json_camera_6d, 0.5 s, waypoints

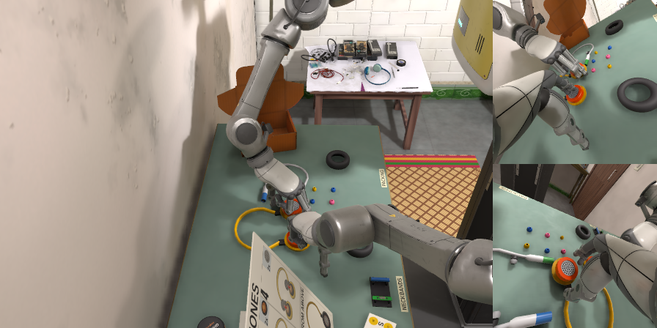R 103 109 1156, 6 75 66, 80 36 -48, 72, tips 12 11 134, 25 108 136, 7 90 135, -11 44 71. L 147 194 1044, 4 72 69, 47 60 -65, 104, tips 9 10 133, 26 -112 135, 7 -112 135, -11 -44 71. Camera 887, -6 -74 -67
{"right": {"position": [0.103, 0.109, 1.156], "rotation": [0.599, -0.558, 0.575, 0.799, 0.363, -0.480], "gripper": 0.072, "thumb": [0.012, 0.011, 0.134], "index": [0.025, 0.108, 0.136], "middle": [0.007, 0.090, 0.135], "ring": [-0.011, 0.044, 0.071]}, "left": {"position": [0.147, 0.194, 1.044], "rotation": [0.881, -0.348, 0.319, 0.471, 0.597, -0.649], "gripper": 0.104, "thumb": [0.009, 0.010, 0.133], "index": [0.026, -0.112, 0.135], "middle": [0.007, -0.112, 0.135], "ring": [-0.011, -0.044, 0.071]}}

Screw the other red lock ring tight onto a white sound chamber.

{"right": {"position": [0.113, 0.104, 1.160], "rotation": [0.599, -0.559, 0.574, 0.798, 0.361, -0.482], "gripper": 0.074, "thumb": [0.012, 0.011, 0.134], "index": [0.025, 0.110, 0.135], "middle": [0.007, 0.090, 0.135], "ring": [-0.011, 0.044, 0.071]}, "left": {"position": [0.150, 0.202, 1.048], "rotation": [0.880, -0.356, 0.315, 0.472, 0.568, -0.675], "gripper": 0.091, "thumb": [0.009, 0.010, 0.133], "index": [0.025, -0.112, 0.135], "middle": [0.006, -0.103, 0.137], "ring": [-0.011, -0.044, 0.071]}}
